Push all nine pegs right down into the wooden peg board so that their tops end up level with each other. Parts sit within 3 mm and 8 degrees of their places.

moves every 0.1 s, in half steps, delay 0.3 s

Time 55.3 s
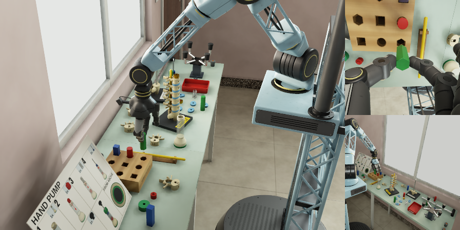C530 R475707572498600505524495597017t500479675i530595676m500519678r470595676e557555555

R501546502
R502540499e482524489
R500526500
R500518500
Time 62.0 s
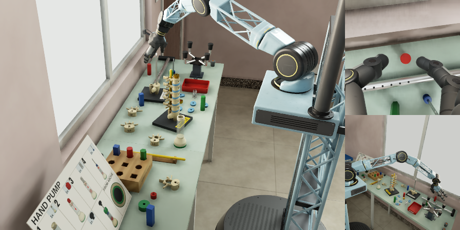C530 R469723805463591518538497593050t500463676i530622659m500535678r470625657e543608699

hold
R497508497t500501500i500503498m500499500
R496518495t500505500m500495500
R498528494t500508500m500492500
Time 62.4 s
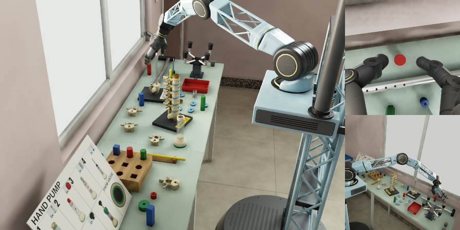C530 R470725807462591519538496592050t500463676i530622659m500535678r470625657e544611701

R499530496t500511500m500489500
R500528500t500511500m500489500
R500522500m500493500
R500512500t500505499i500498502m500491498r500498502
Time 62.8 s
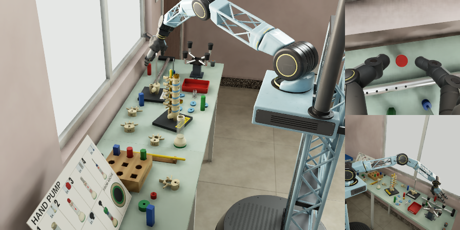C530 R469728806462591519538496592042t500466676i530624657m500532678r470625657e543613701

R500506500t500500501i500501500m500499500r500499500
Rt500505498i500499501m500491497r500498501
Rt500514495i500495504m500479492r500495504
Rt500523490i500492507m500468484r500493505
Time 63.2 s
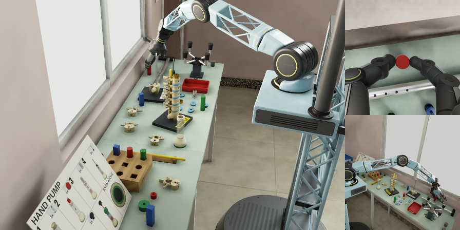C530 R469733806462591519538496592023t500476675i530624657m500522678r470625657e543616702

Ri500492507m500468484r500492506
R500498500t500522491i500494505m500469485r500492506
R499484498i500494504r500492505
R500468494i500495503r500492505
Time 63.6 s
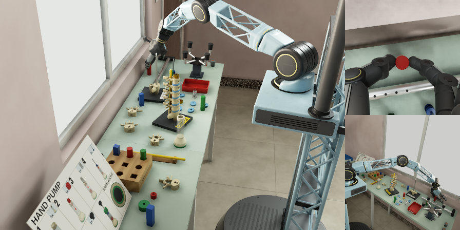C530 R469734806462591519538496592019t500477675i530617663m500519677r470620661e543616702

R498446480500498500500i500497502r500492505
R494430462500496500500
R489424438500494500500m500469486r500494504
R488426420500490500500t500521492i500503498r500493504
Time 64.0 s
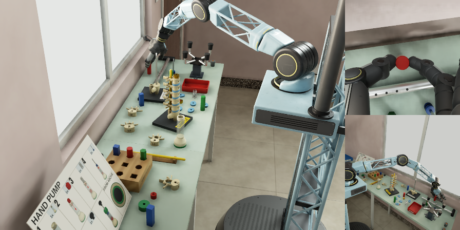C530 R469731805462590519538496592018t500478675i530607671m500519677r470610667e543614701

R486434408499488498500
R484444402499488498500t500520492r500493504
R482454397499488498500
R481458393497488499500m500470486r500496502e499430437
